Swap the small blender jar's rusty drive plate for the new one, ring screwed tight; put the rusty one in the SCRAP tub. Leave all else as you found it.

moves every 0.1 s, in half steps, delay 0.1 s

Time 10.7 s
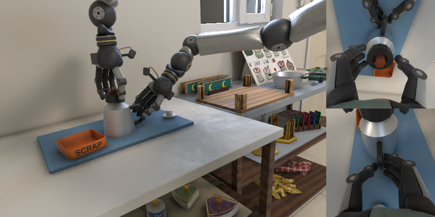C517 R479562435437564456443500582011t500485645i523513647m500514647r477513647e593505439 L461541423501600499546499411074t500545645i523457646m500454647r477458647e480449354

L502498499500602500500m500502500
L503498500500602500500
L502498499500604500500
L503498497500600500500e505502506
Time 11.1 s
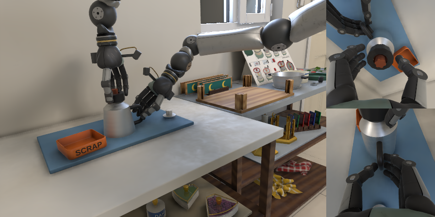C517 R479562435437564456443500582011t500485645i523513647m500514647r477513647e593505439 L461541423501600499470499405073t500546645i523456646m500455647r477456647e482445354

L503498497500604500500e502508506
L502498499500602500500e501510504
L502498499500602500500e502512509
L503500497500602500500
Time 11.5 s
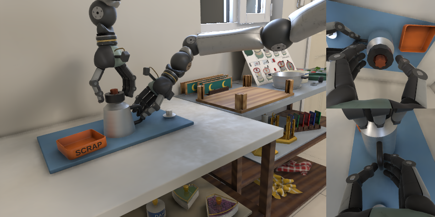C517 R479562435437564456443500582011t500485645i523513647m500514647r477513647e593505439 L461541423500600500412500453073t500546645i523456646m500455647r477456647e482446354

L503498497500604500500e505504509
L503496497500604500500e503510510
L503498497500602500500e504508507
L503500497500602500500
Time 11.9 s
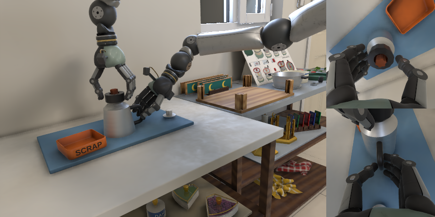C517 R479562435437564457443500582011t500485645i523513647m500514647r477513647e593505439 L461541423501600499405501530073t500546645i523456646m500455647r477456647e482446354

L502498499500600500500t500498500i500502500m500501500r500502500e506502508
L502496499500588500500t500495500i500505500m500505500r500505500e504508507
L502498496500570500500t500491500i500509500m500508500r500508500e501512507
L503500497500542500500t500489500i500510500m500511500r500511500
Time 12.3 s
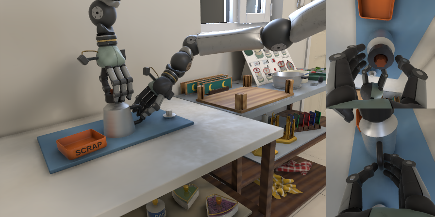C517 R479562435437564457443500582011t500485645i523513647m500514647r477513647e593505439 L461541423501600499446501584068t500543645i523459646m500458647r477459647e482446354

Lt500495500i500505500m500505500r500505500
Lt500501500i500504500m500505500r500505500
L503498497t500494499m500503499
L503498497500496500500t500479495i500509498m500510498r500509498
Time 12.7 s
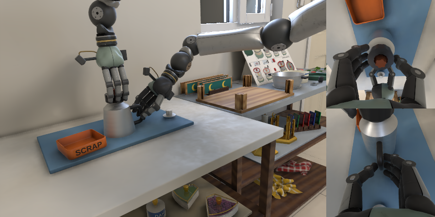C517 R479562435437564456443500582011t500485645i523513647m500514647r477513647e593505439 L461541423501600499456501590057t500539645i523466646m500464647r477467647e482446354

L503498497500474500500t500467490i500515497m500516497r500515497
L503498497500448500500t500467489i500515497m500519496r500515496
L503498497500422500500t500472491m500523495
L503498497498404501500t500478494i500510498m500517497r500510498
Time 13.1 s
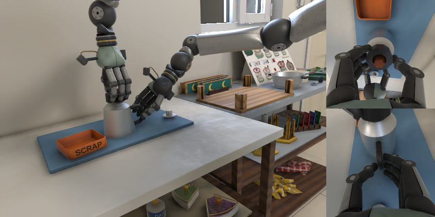C517 R479562435437564457443500582011t500485645i523513647m500514647r477513647e593505439 L461541423501600499428501569053t500533644i523471646m500463647r477471646e481448354

L503498497498396501500t500482496i500507499m500515498r500507499e501520507
L503496497501392502500t500486497i500506499m500513498r500506499e501510507
L503498497501394502500t500488498i500505500m500512499r500505500e504504507
L503498497500394500500t500489498i500504500m500511499r500504500e506502508
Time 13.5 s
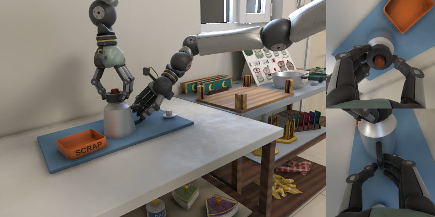C517 R479562435437564457443500582011t500485645i523513647m500514647r477513647e593505439 L461541423501600499400501496054t500534644i523470646m500463647r477471646e480450353

L502496499500396500500m500513498e506506511
Rt500498500i500502500m500501499r500502500 L502498499500392500500t500489498i500503499r500503499e505506509
L503498497500394500500t500490498m500512498e505504509
L503498497498394501500t500491499m500511499e506504508
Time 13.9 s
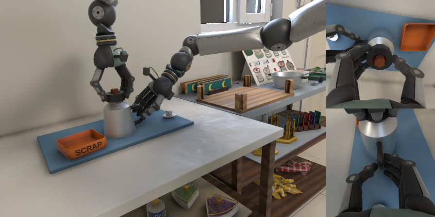C517 R479562435437564456443500582013t500484645i523514647m500515646r477514647e593505439 L461541423501600499433500426054t500535645i523470646m500463647r477471646e480450353

Rm500501500 L502498499498394501500i500502500r500502500e508504509
L502496499501394502500t500489499i500503500m500512499r500503500e505504509
L502496499501394502500t500488498e504504507
Rm500499500 L503498497500396500500t500491499i500502500m500509499r500502500e505506509
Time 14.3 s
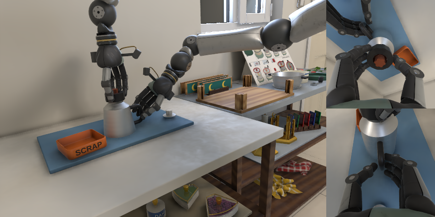C517 R479562435437564456443500582015t500483645i523515647m500516647r477515647e593505439 L461541423501600500506500400054t500535645i523470646m500463647r477471646e480450353

L503498497500394500500t500497500i500501500m500503500r500501500e506504511
L503498497500398500500t500501500i500499500m500499500r500499500
L503498497500412500500e502514509
Rm500498500 L502498496500436500500t500501500i500498500m500499500r500499500
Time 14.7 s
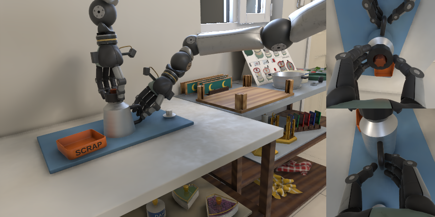C517 R479562435437564457443500582015t500483645i523515647m500516647r477515647e593505439 L461541423501600500572499431058t500537645i523470646m500462647r477470647e480451353

L502498496500466500500m500499500r500498500
Rm500498499 L503498497500494500500t500503500i500497500m500497500r500496500
L503498500500526500500t500507500i500490500m500493500r500491500
Rm500498499 L503498500500558500500t500510499i500487500m500491499r500488500
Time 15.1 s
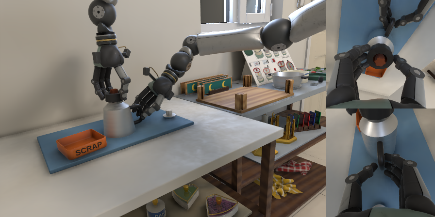C517 R479562435437564457443500582014t500483645i523515647m500516647r477515647e593505439 L461541423501600500577499436063t500539645i523466646m500459647r477466647e480451353

L503498497500582500500t500507499m500494499r500490500
L503496497500596500500m500498500e512480505
L503498497500602500500i500498500m500501500r500497500
L502496499501604502500m500502500
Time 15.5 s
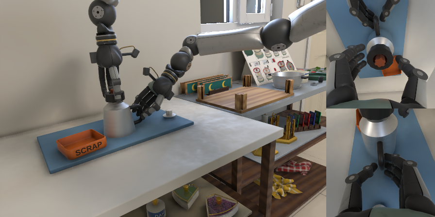C517 R479562435437564457443500582014t500483645i523515647m500516647r477515647e593505439 L460540423501600499519499402075t500546645i523456646m500454647r477457647e481447354

Rm500497499 L503498497500602500500
L502498499500602500500e508502509
L503498497500602500500
L503498497500602500500e504506507
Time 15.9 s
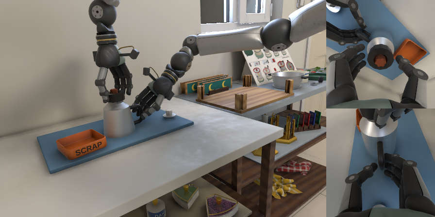C517 R479562435437564456443500582014t500483645i523515647m500515647r477515647e593505439 L461541423501600499443500418074t500546645i523456646m500455647r477456647e482445354

L502498499500602500500e502512509
L500500497500602500500e502512509
L503498497500604500500e505504506
L503498497500602500500e505508509
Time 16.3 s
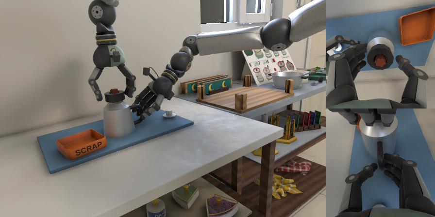C517 R479562435437564456443500582014t500483645i523515647m500515646r477515647e593505439 L461541423501600499402501481074t500546645i523456646m500455647r477456647e482445354

Rm500498500 L503498497500602500500
L503498497500604500500e506502508
L502496499500604500500e505508509
L502498499500600500500t500498500i500502500m500502500r500502500e503512510
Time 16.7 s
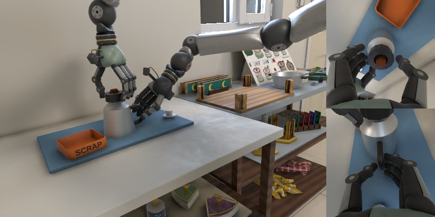C517 R479562435437564457443500582014t500483645i523515647m500515647r477515647e593505439 L461540423501600499417501556074t500546645i523456646m500455647r477456647e482445354

L503498497500588500500t500494500i500505500m500505500r500505500
L503498497501572502500t500491500i500509500m500509500r500509500e502506506
L504498499501542502500t500489500i500511500m500511500r500510500
L503500497500512500500t500495500i500505500m500505500r500505500
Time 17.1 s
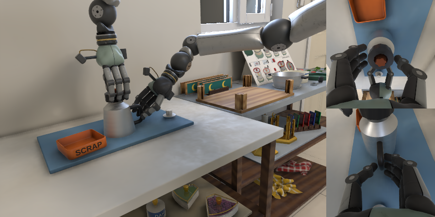C517 R479562435437564457443500582013t500483645i523515647m500515647r477515647e593506439 L461541423500600499456501590059t500539645i523463647m500463647r477463647e482445354

Rm500498499 Lt500499500i500505500m500505500r500505500
Lt500494500i500502500
L503498497500496500500t500480496i500509498m500510498r500509498
Rm500499499 L503498497500474500500t500468491i500515497m500516497r500515497
L502498496500448500500t500468489i500514497m500519496r500514497
